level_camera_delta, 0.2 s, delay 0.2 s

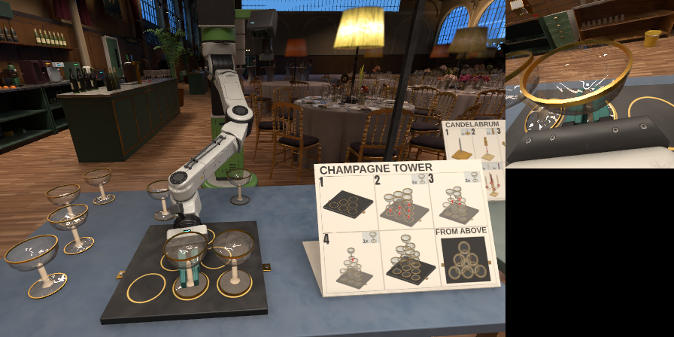R -141 433 414, 22 33 -92, -97 0 -23, 15. Base. Camera 487, 0 38 92, 100 1 0

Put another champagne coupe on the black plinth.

R500501500500500500517 B500500500
